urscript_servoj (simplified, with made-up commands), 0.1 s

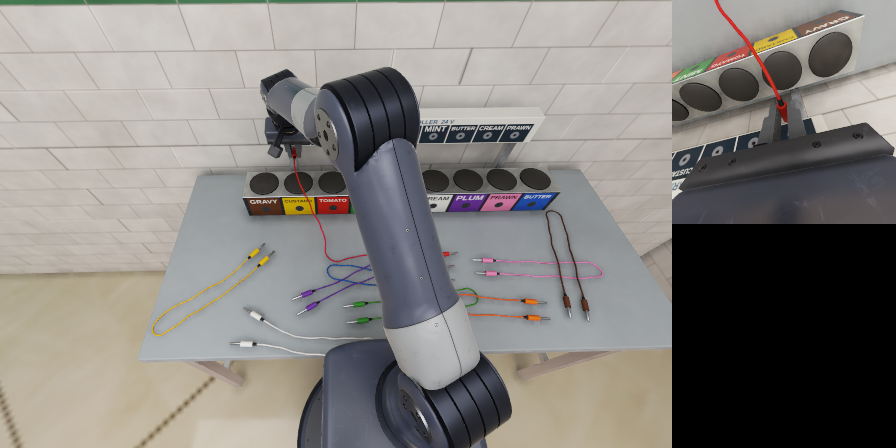R joints -27 51 57 -8 57 29, 639 267 1015, 29 2 -96, -2 100 1, 12. Torso joints 557. Base. Head 0 55. Camera 14 155 1571, 57 0 -82, 0 -100 0
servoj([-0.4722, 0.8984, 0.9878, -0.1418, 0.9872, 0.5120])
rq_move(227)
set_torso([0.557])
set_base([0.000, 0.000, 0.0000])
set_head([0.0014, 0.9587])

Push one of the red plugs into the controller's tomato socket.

servoj([-0.4638, 0.9262, 0.9372, -0.1385, 1.0059, 0.4988])
rq_move(254)
